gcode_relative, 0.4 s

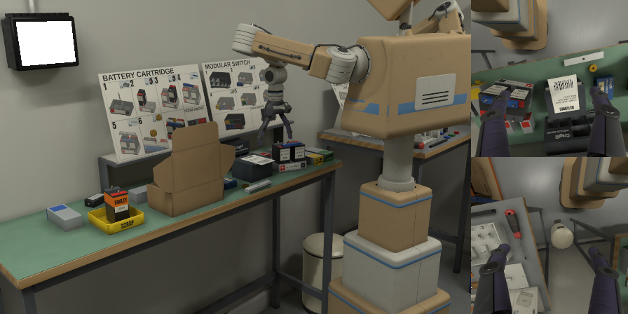R 341 -376 177, 0 0 -100, 0 100 0, 126, tips 0 -74 146, 0 74 147. L 333 290 163, 1 -1 -100, -6 100 -1, 126, tips 0 75 146, 0 -74 147. Base. Camera -1062 1305 602, 82 -49 -28, -52 -85 -2

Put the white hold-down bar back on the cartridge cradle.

T1 G91 G1 X-0.1 Y0.3 Z0.2
T2 G91 G1 X-33.4 Y75.0 Z-7.3 A0.2 B0.0 C8.1 S126.1
